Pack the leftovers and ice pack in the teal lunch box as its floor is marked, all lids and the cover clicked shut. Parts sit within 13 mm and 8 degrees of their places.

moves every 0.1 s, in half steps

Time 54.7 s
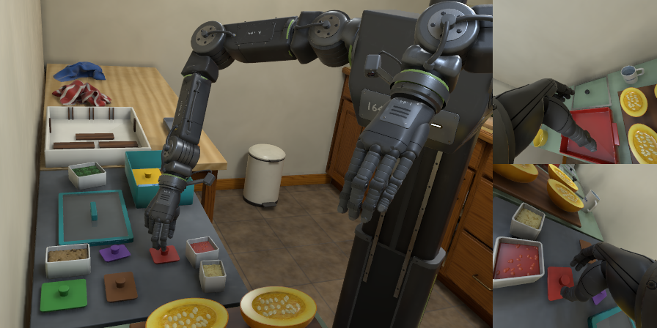C523 R473652471500600500476500403038t513514604i520564605m505565605r492534556l483533550e488552541 L544559368500600500561500579080t513510603i518411604m503410605r489410602l476412586e633504371

R503536501t500504500i500495500m500495500
R503526501i500495500m500495500
Rt499504500i500496500m500495500
Rt499503500i500496500m500495500
Rt500504500i500496500m500495500
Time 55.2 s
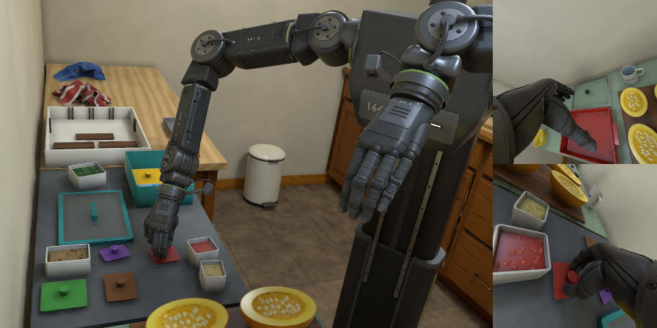C523 R473658471500600500476500403026t512519604i520558605m505557605r492534556l483533550e488557540 L544559368500600500561500579080t513510603i518411604m503410605r489410602l476412586e633504371

Rt500504500i500496500m500495500
Rt500504500i500495500m500495500
Rt500504500i500495500m500495500
Rt500504500i500495500m500495500
Rt500504500i500495500m500494500
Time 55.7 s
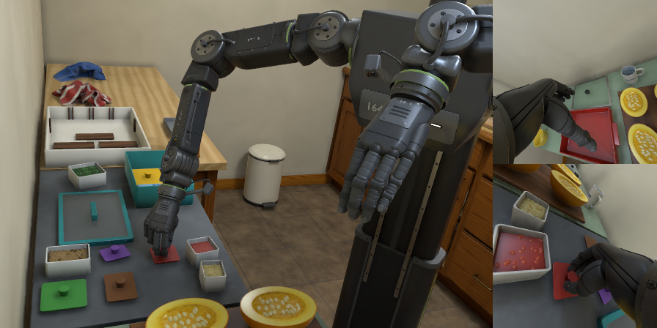C523 R473658471500600500476500403015t513523605i520551605m505550606r492534556l483533550e488557540 L544559368500600500561500579080t513510603i518411604m503410605r489410602l476412586e633504371

Rt500499500i500495500m500499499
Rt500504499i500499499m500498498
Rt501510498i499498499m500497498r500500498l500501499
Rt501515496i499497498m500495498l500500498
R503490501i499495498m500494498r500500497
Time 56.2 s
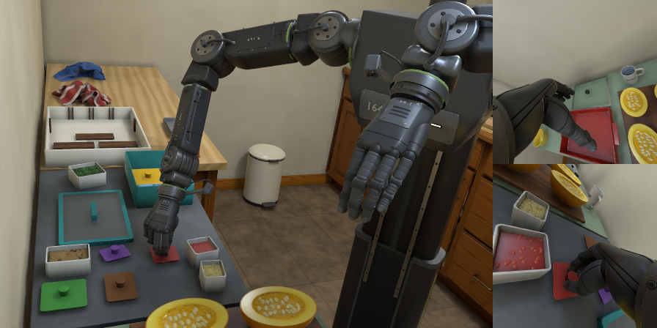C523 R473658471500600500476500403012t513525605i520550605m505549605r492534554l482533549e488557540 L544559368500600500561500579080t513510603i518411604m503410605r489410602l476412586e633504371

R504464500i499494498m500493497l500500498
R510434501r500500498l501500498
R529410502500498500500r500500498
R554408502500494500500r500500498l501500498
R585432506500490500500
